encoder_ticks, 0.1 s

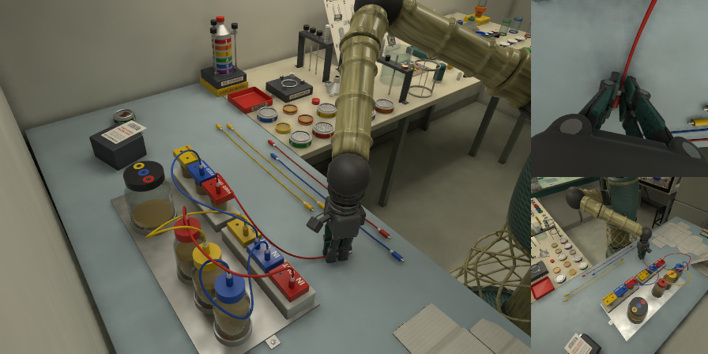R joints 116 20 57 105 111 64 68, 685 29 18, -1 0 -100, 8 -100 0, 11. Torso joints 523. Camera 929 621 737, -10 -77 -63, -99 12 1
3371,2281,2701,3244,3308,2773,2821,11,523

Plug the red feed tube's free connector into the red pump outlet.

3384,2279,2701,3251,3299,2769,2838,0,523
